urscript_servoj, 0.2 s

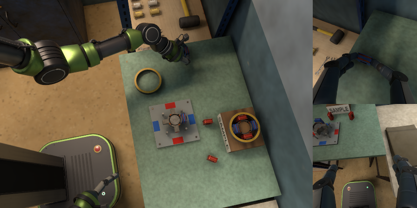R joints 2 -42 130 49 -61 59, 341 -154 129, 64 0 -77, 0 -100 0, 126, tips 0 -75 146, 12 74 147, -12 74 147. L joints 18 17 63 46 -52 56, 688 361 31, 57 27 -77, 34 -94 -8, 33, tips 0 22 145, 12 -24 149, -12 -33 146. Torso joints 772. Base. Camera 468 -118 982, 6 28 -96, 98 -20 0
servoj([0.0313, -0.7370, 2.2718, 0.8540, -1.0572, 1.0272]) # right
rq_move(0) # right
set_thumb([0.000, -0.075, 0.146]) # right
set_index([0.012, 0.074, 0.147]) # right
set_middle([-0.012, 0.074, 0.147]) # right
servoj([0.3078, 0.2997, 1.0962, 0.8108, -0.9115, 0.9794]) # left
rq_move(188) # left
set_thumb([0.000, 0.022, 0.145]) # left
set_index([0.012, -0.024, 0.149]) # left
set_middle([-0.012, -0.033, 0.146]) # left
set_torso([0.772])
set_base([0.000, 0.000, 0.0000])

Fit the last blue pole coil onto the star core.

servoj([0.0318, -0.7385, 2.2725, 0.8547, -1.0568, 1.0257]) # right
servoj([0.3088, 0.2747, 1.2285, 0.7571, -0.9872, 1.0711]) # left
rq_move(218) # left
set_thumb([0.000, 0.013, 0.142]) # left
set_index([0.012, -0.012, 0.147]) # left
